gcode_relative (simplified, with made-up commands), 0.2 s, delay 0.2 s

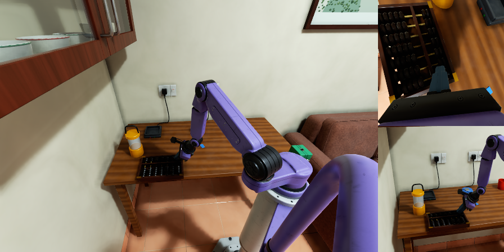R 496 28 46, 56 8 -82, 55 -79 29, 0. Camera 37 472 695, 53 -64 -56, -77 -64 0

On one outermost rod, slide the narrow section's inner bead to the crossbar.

G91 G1 X0.8 Y0.8 Z6.4 A0.3 B0.0 C-0.1 S0.4
